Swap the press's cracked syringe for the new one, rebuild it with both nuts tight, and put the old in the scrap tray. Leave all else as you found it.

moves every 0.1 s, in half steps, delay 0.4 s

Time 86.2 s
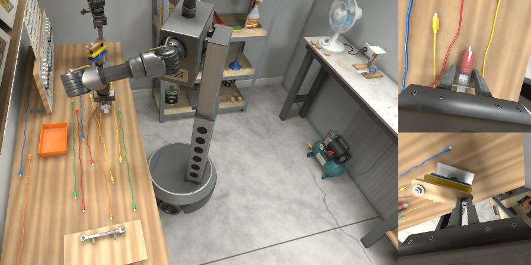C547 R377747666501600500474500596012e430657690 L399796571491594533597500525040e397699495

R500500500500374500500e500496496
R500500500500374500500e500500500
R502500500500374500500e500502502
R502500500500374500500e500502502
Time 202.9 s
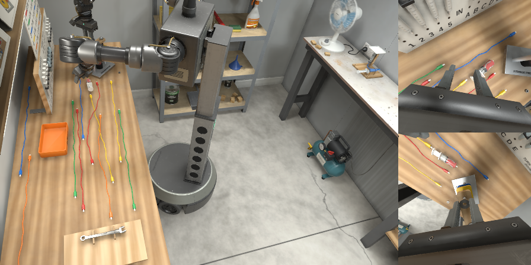C547 R367742642500600500408500539022e423657665 L362770588459588522546500589043e390676519

R502516502
R500506504
R498500500
R497500494
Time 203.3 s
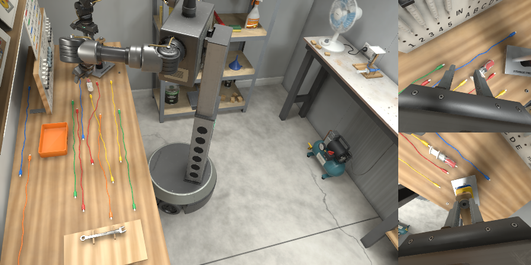C547 R367747642500600500408500539022e422661666 L362770588459588522546500589043e390676519

R500504496
R500508500
hold
hold
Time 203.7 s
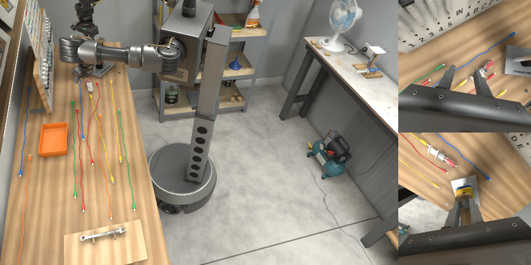C547 R367748642500600500408500539022e422661666 L362770588459588522546500589043e390676519

hold
R500502500500500500514
hold
hold
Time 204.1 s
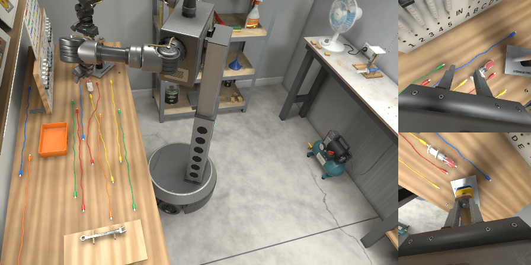C547 R367749642500600500408500539022e422662666 L362770588459588522546500589043e390676519

hold
hold
hold
R502494500
R500482500
